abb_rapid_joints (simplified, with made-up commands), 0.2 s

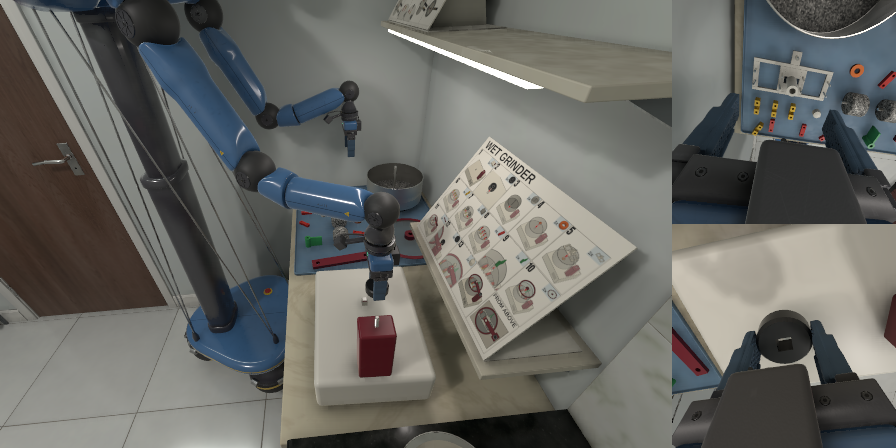R joints 31 28 64 0 -92 -30, 527 -488 178, 0 0 -100, -3 -100 0, 57. L joints -2 18 92 0 -110 2, 540 201 247, 0 0 -100, 0 -100 0, 94. Torso joints 845. Base. Camera 404 -1004 758, 4 80 -59, 100 -8 -4
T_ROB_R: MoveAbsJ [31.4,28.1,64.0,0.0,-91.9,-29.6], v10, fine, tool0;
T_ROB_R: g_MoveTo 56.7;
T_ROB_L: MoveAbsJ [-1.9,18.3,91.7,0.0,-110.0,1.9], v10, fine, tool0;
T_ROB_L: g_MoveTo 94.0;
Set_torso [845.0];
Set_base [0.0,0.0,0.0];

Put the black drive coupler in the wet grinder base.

T_ROB_R: MoveAbsJ [31.9,26.6,65.6,0.0,-91.9,-30.1], v60, fine, tool0;
T_ROB_R: g_MoveTo 47.1;
T_ROB_L: MoveAbsJ [-1.9,18.3,91.8,0.0,-110.1,1.9], v10, fine, tool0;
Set_base [0.0,-0.1,0.0];
